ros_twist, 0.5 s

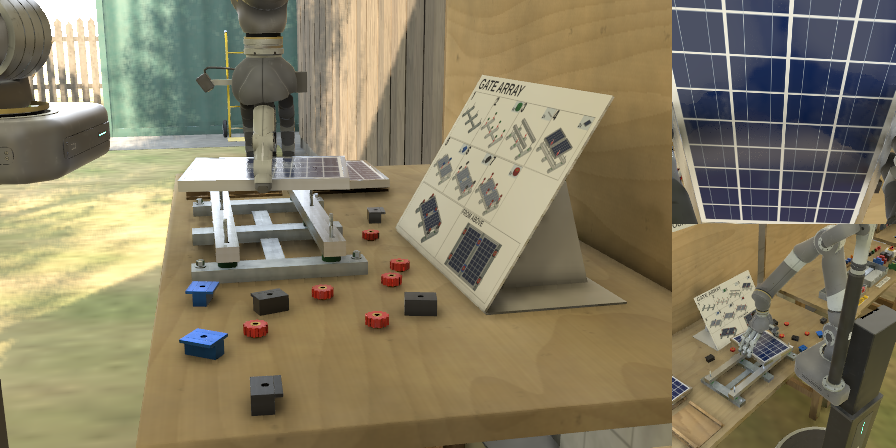R 409 139 129, 0 1 -100, -5 100 1, 152, tips 0 -104 169, 30 102 170, 0 102 170, -30 102 170. Base. Camera 539 -1067 348, -2 97 -25, 100 2 -1

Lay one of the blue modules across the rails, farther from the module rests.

twist: {linear: {x: 0.018, y: -0.068, z: -0.015}, angular: {x: -0.02, y: 0.00, z: 0.20}}
gripper: {position: 0.152}
thumb: {thumb_x: 0.000, thumb_y: 0.000, thumb_z: 0.000}
index: {index_x: 0.000, index_y: 0.000, index_z: 0.000}
middle: {middle_x: 0.000, middle_y: 0.000, middle_z: 0.000}
ring: {ring_x: 0.000, ring_y: 0.000, ring_z: 0.000}
cmd_vel: {linear: {x: 0.000, y: 0.000}, angular: {z: 0.000}}
